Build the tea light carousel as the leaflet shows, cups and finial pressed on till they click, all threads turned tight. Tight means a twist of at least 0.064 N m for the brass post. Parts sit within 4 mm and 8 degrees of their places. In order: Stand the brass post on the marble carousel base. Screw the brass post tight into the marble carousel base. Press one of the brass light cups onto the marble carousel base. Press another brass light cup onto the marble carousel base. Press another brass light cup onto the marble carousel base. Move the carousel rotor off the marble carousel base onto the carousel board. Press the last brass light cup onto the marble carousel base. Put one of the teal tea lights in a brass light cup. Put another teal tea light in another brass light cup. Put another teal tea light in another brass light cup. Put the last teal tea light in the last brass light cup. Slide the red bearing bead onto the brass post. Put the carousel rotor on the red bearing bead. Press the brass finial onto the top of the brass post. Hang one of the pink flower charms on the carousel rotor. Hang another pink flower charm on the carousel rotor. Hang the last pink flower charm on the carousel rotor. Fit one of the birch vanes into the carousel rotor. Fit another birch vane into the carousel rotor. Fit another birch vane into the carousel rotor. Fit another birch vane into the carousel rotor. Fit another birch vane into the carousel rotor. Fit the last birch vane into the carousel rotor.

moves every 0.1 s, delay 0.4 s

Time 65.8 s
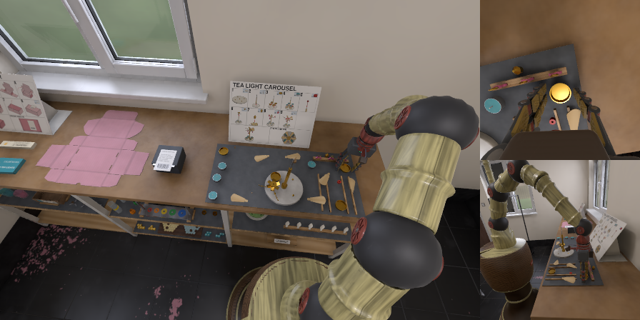C555 R620712384500600500596500472061e583573315

R499499499500500500490
R499499499500500500490
R499499499500500500490
hold
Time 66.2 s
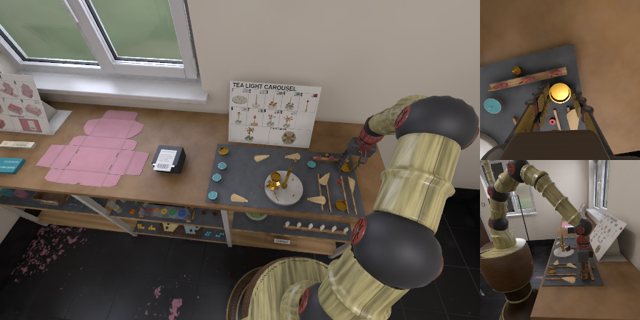C555 R620712384500600500596500472045e583572315

hold
hold
hold
hold
R499490499
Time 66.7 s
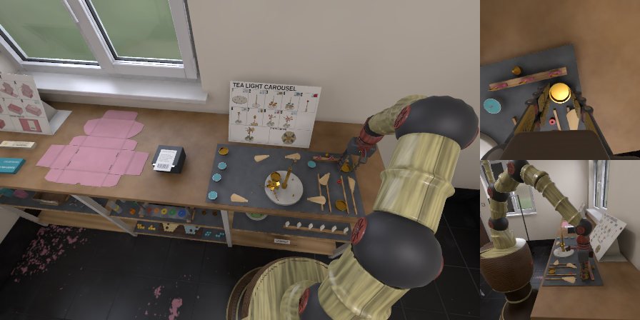C555 R621712384500600500596500472044e583573315

R497480499
R489466498501500500500
R476461495
R457470493
R441487490
R433499489
R433500490
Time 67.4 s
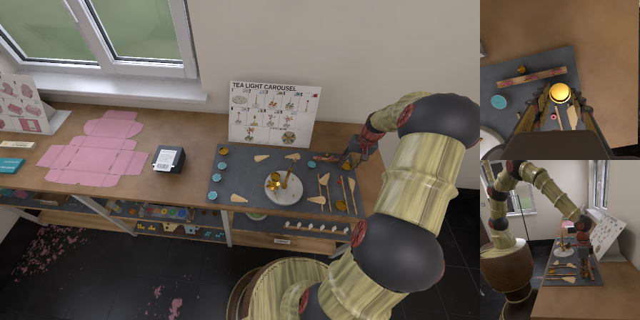C555 R619706384500600500596500472044e580568312

R433500489
R433500487
R436503485
R441506484
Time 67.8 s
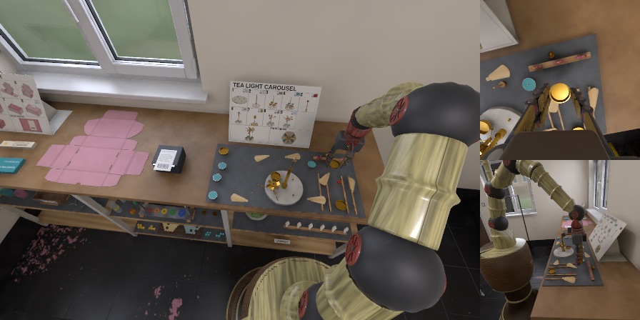C555 R599699381501600501596499472044e569560307

R454510482
R467511481
R480510485
R488506490
